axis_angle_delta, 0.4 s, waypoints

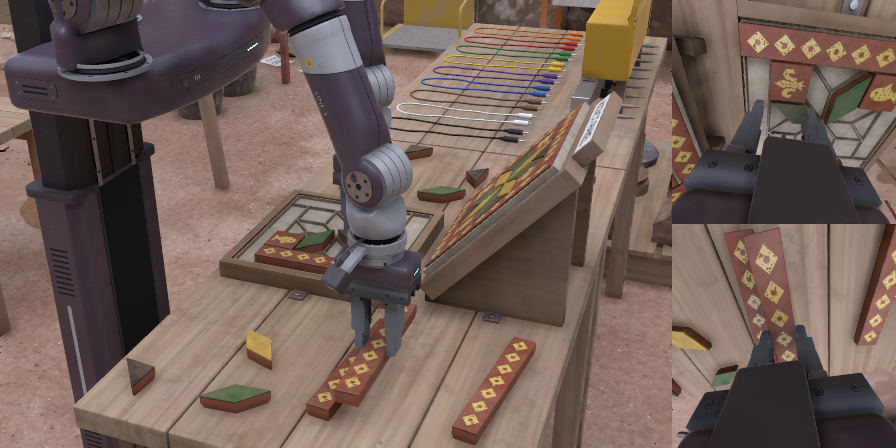R 512 -308 69, 0 0 -100, 100 0 0, 31. L 390 -30 72, 0 0 -100, -100 6 0, 50. Base. Camera 847 -1184 711, -36 81 -45, 92 39 -3

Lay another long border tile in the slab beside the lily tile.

right position: -8.3 9.5 1.1; rotation: -0.42 0.57 0.71 0.7; gripper: 0.0
left position: 1.0 9.9 -0.5; rotation: -0.01 0.02 -1.00 13.5
base: 0.0 0.0 0.0
